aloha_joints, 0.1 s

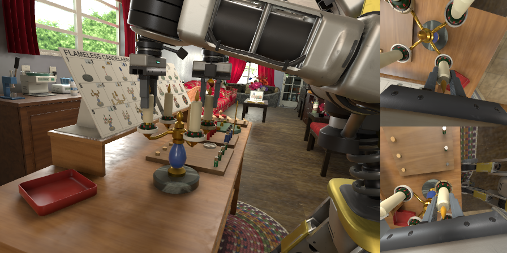R joints 141 22 -128 111 -48 66 144, 372 -87 252, 0 0 -100, -99 -15 0, 27. L joints 103 16 -89 74 -79 98 -119, 499 53 252, 0 0 -100, -5 100 0, 27. Torso joints 381. Base. Camera 185 566 340, 34 -91 -24, -93 -36 7
[1.792, 0.284, -1.555, 1.293, -1.386, 1.702, -2.069, 0.25, 2.464, 0.385, -2.242, 1.941, -0.832, 1.145, 2.516, 0.25, 0.381, 0.000, 0.000, 0.000]

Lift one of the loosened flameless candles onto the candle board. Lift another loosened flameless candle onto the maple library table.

[1.795, 0.284, -1.555, 1.292, -1.384, 1.703, -2.034, 0.00, 2.458, 0.390, -2.234, 1.941, -0.839, 1.151, 2.487, 0.00, 0.381, 0.000, 0.000, 0.000]
